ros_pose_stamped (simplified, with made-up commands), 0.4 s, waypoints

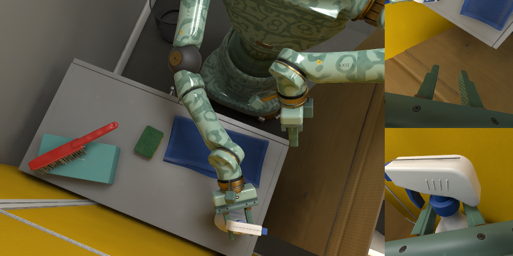R 750 113 187, 78 53 -34, 56 -83 0, 42. L 475 143 275, 42 42 -80, -87 -8 -49, 34. Camera 722 -45 1134, -19 -7 -98, -37 93 1
right_pose: {position: {x: 0.7503, y: 0.1135, z: 0.1866}, orientation: {x: -0.783, y: -0.239, z: -0.549, w: 0.169}}
right_gripper: {position: 0.0420}
left_pose: {position: {x: 0.4754, y: 0.1434, z: 0.2746}, orientation: {x: -0.733, y: 0.603, z: -0.028, w: 0.312}}
left_gripper: {position: 0.0344}

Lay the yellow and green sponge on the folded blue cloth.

right_pose: {position: {x: 0.6940, y: 0.0686, z: 0.2077}, orientation: {x: -0.791, y: -0.233, z: -0.541, w: 0.163}}
right_gripper: {position: 0.0425}
left_pose: {position: {x: 0.4756, y: 0.1433, z: 0.2747}, orientation: {x: -0.733, y: 0.603, z: -0.028, w: 0.312}}
